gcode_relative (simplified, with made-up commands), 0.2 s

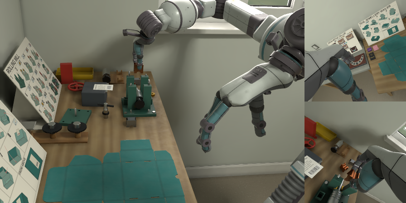R 489 -664 191, 0 0 -100, -20 -98 0, 22, tips 22 37 153, 34 79 154, 9 79 155. L 564 209 372, 0 0 -100, -100 0 0, 119, tips 21 13 152, 30 -130 154, 6 -130 154. Base. Camera 952 703 758, -33 -82 -47, -94 34 5

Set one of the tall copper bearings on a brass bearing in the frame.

T1 G91 G1 X5.0 Y7.3 Z-3.5 A-0.2 B-0.1 C-0.1 S7.1
